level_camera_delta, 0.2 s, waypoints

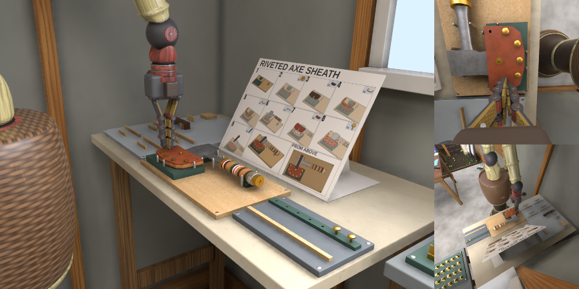R -136 317 984, -1 100 0, -83 -1 -56, 0. Base. Camera 371, 0 32 95, 100 0 0

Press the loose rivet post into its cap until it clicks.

R498520498500500500500 B501499500
